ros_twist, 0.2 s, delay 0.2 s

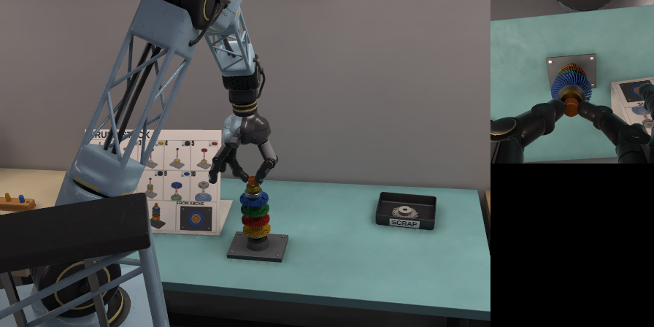R 522 -386 231, 0 -1 -100, 52 85 -1, 15, tips 0 -22 175, 30 95 176, 0 17 177, -30 95 176. Camera -808 -192 975, 88 -12 -47, -18 -98 -8

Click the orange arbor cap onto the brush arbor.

twist: {linear: {x: 0.000, y: 0.000, z: 0.000}, angular: {x: 0.00, y: 0.00, z: 0.00}}
gripper: {position: 0.024}
thumb: {thumb_x: 0.000, thumb_y: -0.023, thumb_z: 0.002}
index: {index_x: 0.000, index_y: 0.014, index_z: -0.005}
middle: {middle_x: 0.000, middle_y: 0.028, middle_z: 0.002}
ring: {ring_x: 0.000, ring_y: 0.014, ring_z: -0.005}
